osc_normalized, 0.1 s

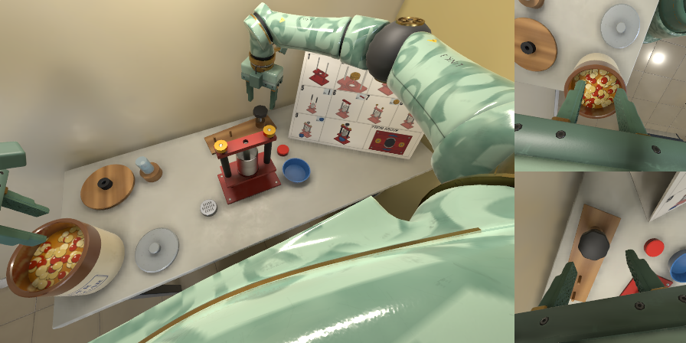R 586 -267 133, -2 0 -100, -82 -57 1, 68. L 362 261 253, 0 0 -100, -100 6 0, 41. Base. Head -26 60. Camera 124 -29 584, 45 -22 -87, -43 -90 0

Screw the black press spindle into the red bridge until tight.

[0.005, -0.002, -0.037, 0.000, 0.000, 0.000, -0.24, 0.000, 0.000, 0.000, 0.000, 0.000, 0.000, 0.26, 0.000, 0.000, 0.000, 0.000, 0.000]
